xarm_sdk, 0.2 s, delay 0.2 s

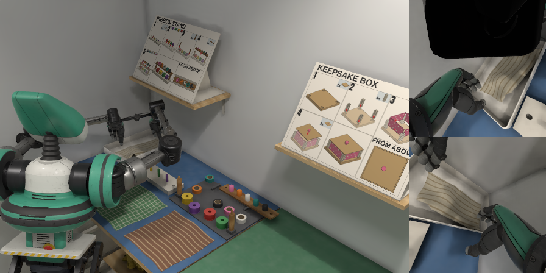R 723 -274 102, -2 -24 -97, 88 45 -13, 80, tips 15 -1 125, 21 94 126, 4 94 126, -12 95 122, -27 94 108. L 655 -105 109, 8 -2 -100, -96 -26 -7, 28, tips 15 -25 124, 21 -69 125, 4 -68 125, -13 -69 122, -28 -70 109. Base. Camera -1235 -657 1165, 88 7 -47, 8 -100 1
right.set_servo_cartesian([722.9, -274.5, 101.5, -172.4, 11.4, 118.5])
right.set_gripper_position(707)
right.move_thumb(14.9, -0.5, 124.8)
right.move_index(21.0, 94.2, 125.7)
right.move_middle(4.3, 94.4, 125.5)
right.move_ring(-12.3, 94.8, 121.9)
right.move_little(-27.5, 93.7, 107.5)
left.set_servo_cartesian([655.0, -105.1, 108.9, -175.8, -2.5, -74.9])
left.set_gripper_position(249)
left.move_thumb(15.0, -25.3, 124.2)
left.move_index(21.0, -68.6, 125.3)
left.move_middle(4.1, -68.2, 125.1)
left.move_ring(-12.6, -68.7, 121.6)
left.move_little(-27.7, -70.4, 109.4)
base.move(0.0, 0.0, 0.0)

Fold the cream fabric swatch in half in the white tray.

right.set_servo_cartesian([722.8, -274.6, 101.6, -172.4, 11.4, 118.5])
right.set_gripper_position(708)
right.move_thumb(15.0, -0.4, 124.8)
right.move_index(21.0, 94.4, 125.6)
right.move_middle(4.3, 94.6, 125.5)
right.move_ring(-12.3, 94.2, 121.9)
right.move_little(-27.8, 95.6, 106.7)
left.set_servo_cartesian([693.3, -89.1, 81.8, -178.9, -0.6, -78.3])
left.set_gripper_position(248)
left.move_thumb(15.2, -25.8, 123.9)
left.move_index(21.0, -68.0, 125.3)
left.move_middle(4.1, -68.2, 125.2)
left.move_ring(-12.6, -68.8, 121.5)
left.move_little(-27.7, -70.6, 109.4)
base.move(0.1, 0.0, 0.0)
